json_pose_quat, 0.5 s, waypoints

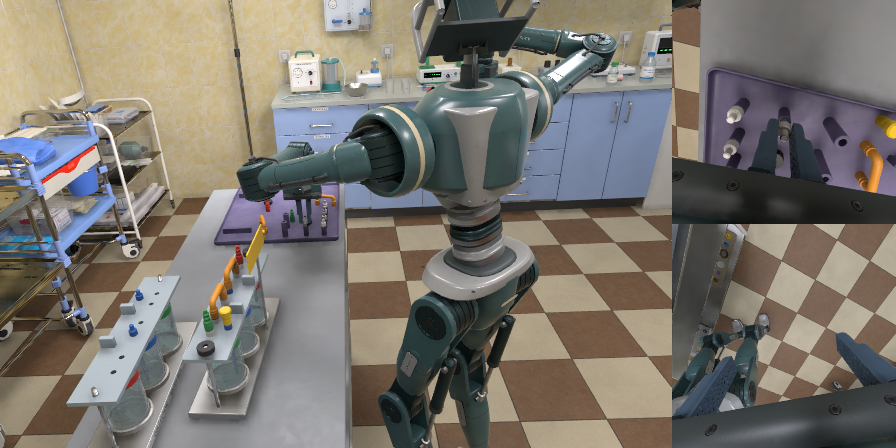R 281 -386 340, 0 0 -100, 0 -100 0, 110. L 494 134 61, 0 0 -100, 63 77 0, 14. Base. Camera -626 875 731, 71 -54 -46, -63 -78 -5
{"right": {"position": [0.281, -0.386, 0.340], "rotation": [0.000, -1.000, 0.000, 0.000], "gripper": 0.110}, "left": {"position": [0.494, 0.134, 0.061], "rotation": [0.002, -0.336, -0.942, -0.001], "gripper": 0.014}, "base": [0.000, 0.000, 0.000]}

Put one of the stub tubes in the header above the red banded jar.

{"left": {"position": [0.483, 0.177, 0.121], "rotation": [0.002, -0.335, -0.942, -0.001], "gripper": 0.010}}
